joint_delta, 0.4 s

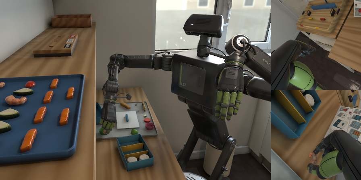R joints 86 52 -98 104 73 -45 -16, 528 -182 87, 28 -22 -93, 40 91 -9, 13, tips 15 27 125, 15 67 126, 7 43 70, -10 41 62, -22 40 56. L joints 110 70 -63 122 83 -116 68, 376 334 375, -1 1 -100, -90 -43 0, 96, tips 15 12 123, 21 -106 124, 4 -106 125, -13 -107 122, -28 -104 102. Torso joints 454. Base. Camera 1046 678 740, -59 -71 -40, -77 64 0

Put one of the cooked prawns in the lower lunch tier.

R519430489471605493332487t501505499i500496499m500500500l500500500 L502499501498501498499500 T499 B500500500
